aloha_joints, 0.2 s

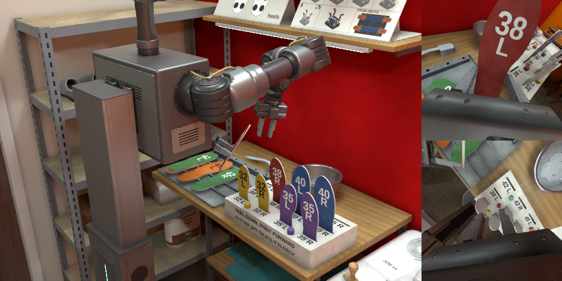R joints 100 7 -109 88 -66 21 -70, 508 -30 1062, -16 14 -98, 87 -46 -20, 32. L joints 62 51 -114 110 11 -14 -111, 504 165 930, 52 -68 -52, -76 -65 9, 64. Torso joints 862. Base. Camera -682 -1155 1722, 59 71 -39, 76 -65 -4
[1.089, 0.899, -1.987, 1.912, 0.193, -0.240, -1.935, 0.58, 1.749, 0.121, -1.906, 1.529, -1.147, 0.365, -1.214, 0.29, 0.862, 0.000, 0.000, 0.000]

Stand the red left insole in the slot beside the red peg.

[1.084, 0.900, -2.012, 1.904, 0.281, -0.157, -2.017, 0.50, 1.736, 0.071, -1.860, 1.409, -1.157, 0.434, -1.120, 0.29, 0.860, 0.000, 0.000, 0.000]
